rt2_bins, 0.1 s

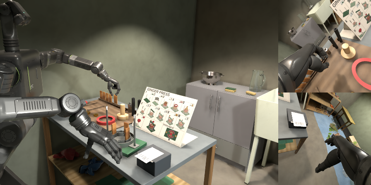R 400 -403 991, 0 0 -100, 99 -17 0, 96, tips 15 -12 123, 21 106 124, 4 106 125, -13 107 122, -28 104 102. L 462 449 967, 4 -6 -100, -99 -14 -4, 14, tips 15 -32 124, 23 -62 125, 6 -61 125, -10 -41 66, -21 -39 60. Base. Camera 435 -1117 1434, 13 95 -28, 99 -13 1

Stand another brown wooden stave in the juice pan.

0 128 128 128 128 128 128 0 128 128 128 128 128 128 128 128 128 128 128 128 128 128 128 126 150 124 129 129 140 217 128 128 128 128 128 128 128 128 128 128 128 128 128 128 128 128 128 128
